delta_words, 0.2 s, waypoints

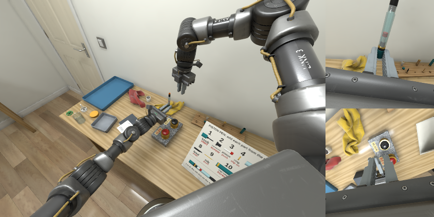R 99 435 521, 0 100 1, 64 1 -77, 18. L 36 555 517, 70 0 71, 71 0 -70, 12. Base. Head -20 48. Camera 749, 0 74 67, 100 0 0

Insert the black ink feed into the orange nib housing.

R right 50 down 18 away 3 ccw 4 L away 1 close 12 B500500500
